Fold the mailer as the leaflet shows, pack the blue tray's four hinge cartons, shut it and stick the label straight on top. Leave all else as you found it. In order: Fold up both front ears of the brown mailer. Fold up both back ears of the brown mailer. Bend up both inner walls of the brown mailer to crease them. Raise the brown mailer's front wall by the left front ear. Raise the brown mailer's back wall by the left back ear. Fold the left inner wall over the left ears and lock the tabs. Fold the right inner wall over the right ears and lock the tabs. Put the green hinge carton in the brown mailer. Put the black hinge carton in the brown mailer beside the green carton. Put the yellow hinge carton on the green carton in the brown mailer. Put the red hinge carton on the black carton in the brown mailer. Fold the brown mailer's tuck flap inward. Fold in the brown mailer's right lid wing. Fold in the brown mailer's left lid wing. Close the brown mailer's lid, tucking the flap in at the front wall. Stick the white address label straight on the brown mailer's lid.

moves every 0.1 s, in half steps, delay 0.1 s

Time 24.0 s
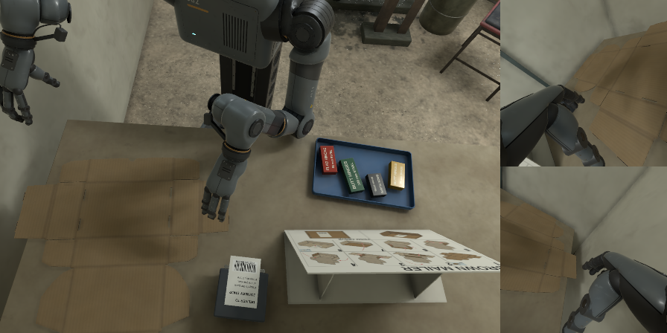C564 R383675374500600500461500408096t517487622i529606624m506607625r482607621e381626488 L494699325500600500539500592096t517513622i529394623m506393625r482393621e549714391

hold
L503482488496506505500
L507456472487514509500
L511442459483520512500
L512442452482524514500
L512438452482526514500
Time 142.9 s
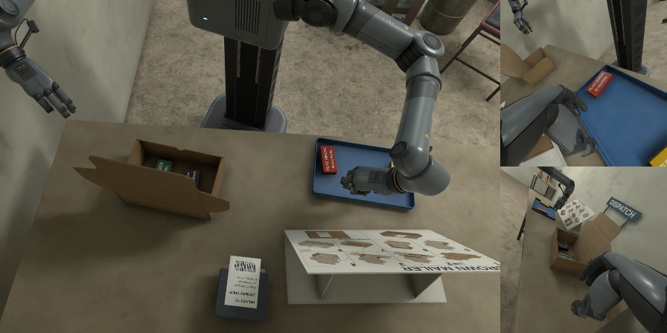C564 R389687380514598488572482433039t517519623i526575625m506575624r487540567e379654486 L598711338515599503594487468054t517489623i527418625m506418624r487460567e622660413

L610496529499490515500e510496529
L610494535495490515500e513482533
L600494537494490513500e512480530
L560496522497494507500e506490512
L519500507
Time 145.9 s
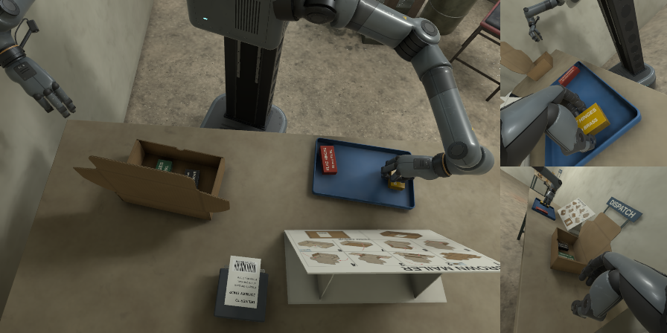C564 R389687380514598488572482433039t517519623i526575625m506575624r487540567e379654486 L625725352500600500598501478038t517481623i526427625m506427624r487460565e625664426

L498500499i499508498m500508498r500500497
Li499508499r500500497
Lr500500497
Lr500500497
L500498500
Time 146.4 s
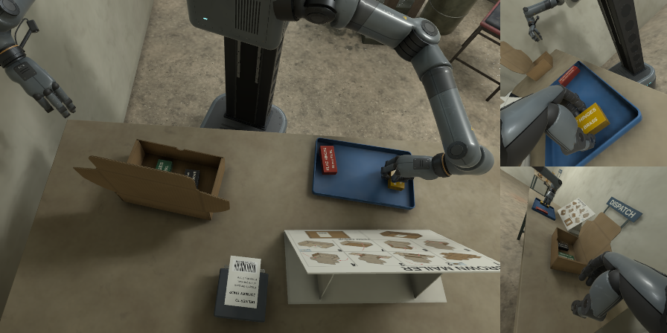C564 R389687380514598488572482433039t517519623i526575625m506575624r487540567e379654486 L625725352500600500598500478037t516481623i526427625m506427624r487460560e625664426

L500488500r500499497
L500476500
R500500500 L502468501e505480503
L496466500r500499499
L459464498
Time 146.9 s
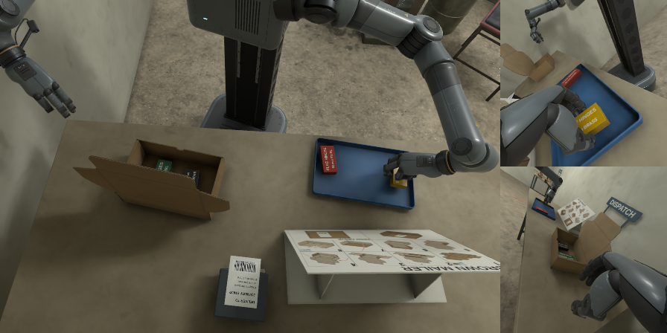C564 R389687380514598488572482433039t517519623i526575625m506575624r487540567e379654486 L624719352500600500598500478037t516481623i526427625m506427624r487459557e626661427

L421466498
L402472497
L393478497500500500500e502498510
L393482497e501496503
L395484496e500496496
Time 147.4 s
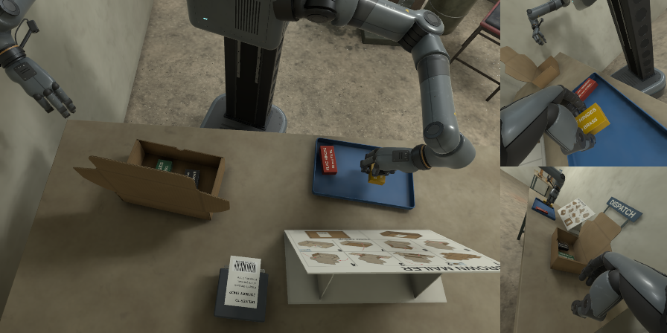C564 R389687380514598488572482433039t517519623i526575625m506575624r487540567e379654486 L602713351501600500597499478037t516481623i526427625m506427624r487458557e626661430

L393484495497500501500e499496488
L393486495
L393484495
L393484495
L393486495e494484457
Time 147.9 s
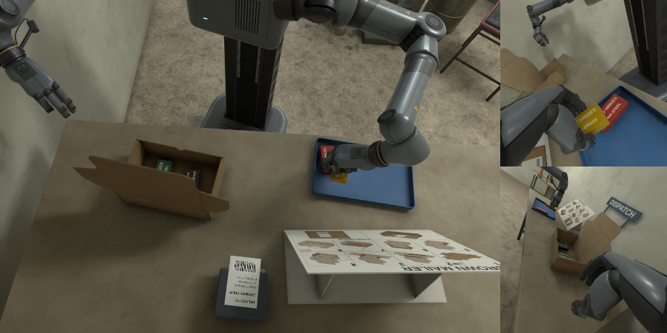C564 R389687380514598488572482433039t517519623i526575625m506575624r487540567e379654486 L574709351501600500597499478037t516481623i526427625m506427624r487458557e626660426

L392486495e491480449
L392486495e488480446
L392486495
L393486495
L393486495
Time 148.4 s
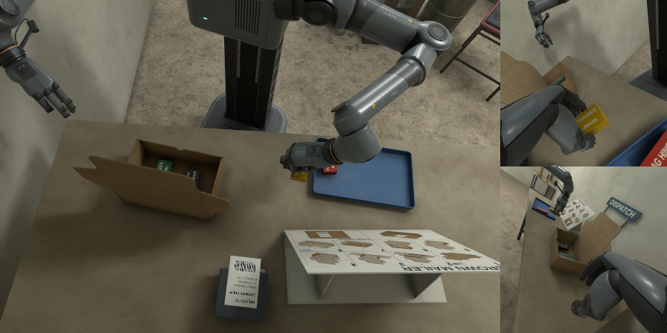C564 R389687380514598488572482433039t517519623i526575625m506575624r487540567e379654486 L542706350502600500597498478037t516481623i526427625m506427624r487458557e622655409

L393488495
L390488494
L390490494
L392490495
R499500502 L391492496
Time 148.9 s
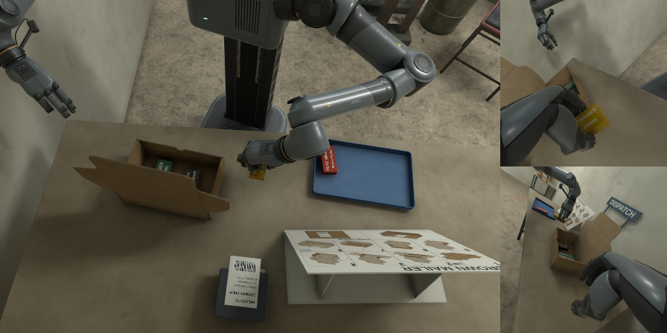C564 R389687380514598488572482433039t517519623i526575625m506575624r487540567e379654486 L514703349502600500598498478037t516481623i526427625m506427624r487458557e609664390

L391492496
L388494497
R501500498 L391496496
L393500495
L393502495
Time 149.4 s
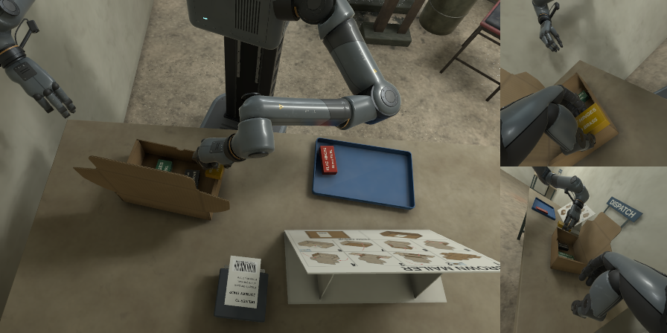C564 R389687380514598488572482433039t517519623i526575625m506575624r487540567e379654486 L488702349502600500598499478037t516481623i526427625m506427624r487458557e592671377

L393506497
L392510499498498504500
L393518497
L399528498
L419544499
